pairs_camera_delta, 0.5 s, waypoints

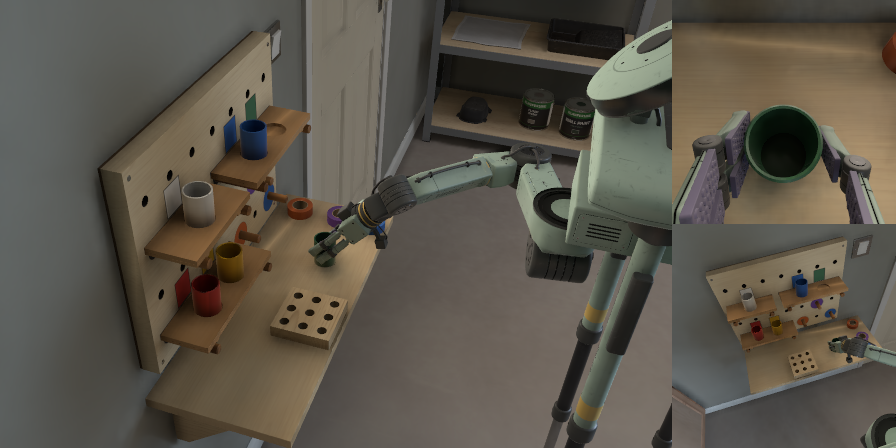R -27 50 1687, -65 46 61, 32 -56 76, 56. Base. Camera 1100, 2 -80 -60

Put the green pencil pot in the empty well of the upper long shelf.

position x=+0 y=-2 z=-2 rotation rx=+0.0 ry=-0.1 rz=+0.0 grip=-12
